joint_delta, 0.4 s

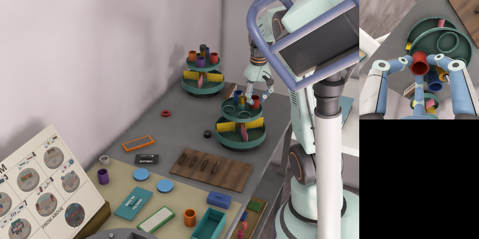R joints 60 9 110 10 57 -76, 206 -361 187, 0 1 -100, 98 18 0, 34, tips 0 -23 146, 22 13 147, -23 14 146. Torso joints 222. Base. Camera -8 947 1025, 30 -76 -58, -94 -35 -3

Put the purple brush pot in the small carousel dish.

R488472470493555509526t500484500i512507500m491505501
